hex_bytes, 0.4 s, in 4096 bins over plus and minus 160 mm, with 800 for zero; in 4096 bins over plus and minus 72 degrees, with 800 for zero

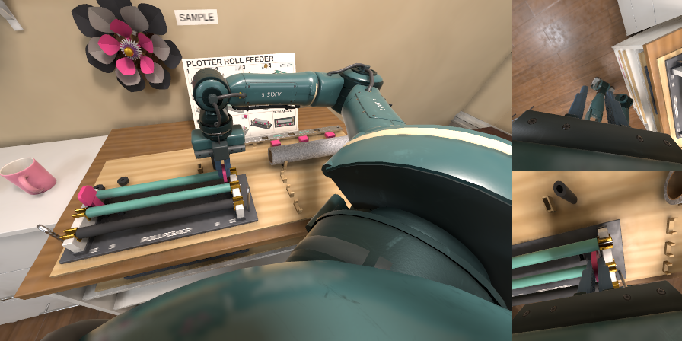R -83 341 337, -1 100 0, 97 1 24, 7. L -447 245 -102, 0 100 0, 42 0 91, 32. Base. Head -45 45. Camera 1296, 0 71 71, 100 0 0

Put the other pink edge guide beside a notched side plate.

80180080C800800800CC3800800800800800800B4D800800800800800
